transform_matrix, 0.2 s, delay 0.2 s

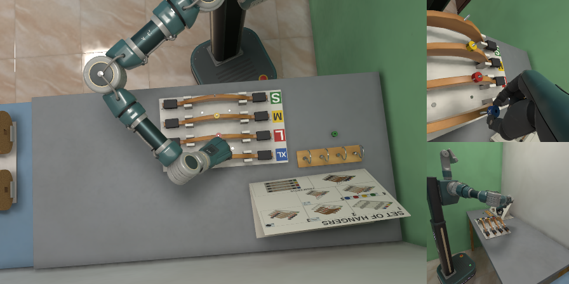R 440 -309 923, 25 12 -96, -40 92 1, 6, tips 16 32 124, 16 62 126, 7 44 66, -10 42 59, -21 41 53. Base. Camera 540 -372 2119, -12 5 -99, 44 90 -1
matrix: -0.882 -0.402 0.248 0.440 -0.384 0.916 0.119 -0.309 -0.275 0.010 -0.961 0.923; gripper: 0.006; thumb: 0.016 0.032 0.124; index: 0.016 0.062 0.126; middle: 0.007 0.044 0.066; ring: -0.010 0.042 0.059; little: -0.021 0.041 0.053
base: 0.000 0.000 0.000

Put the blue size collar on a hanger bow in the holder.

matrix: -0.881 -0.402 0.250 0.440 -0.383 0.915 0.123 -0.309 -0.278 0.012 -0.961 0.912; gripper: 0.000; thumb: 0.016 0.036 0.123; index: 0.016 0.058 0.124; middle: 0.007 0.044 0.065; ring: -0.010 0.042 0.058
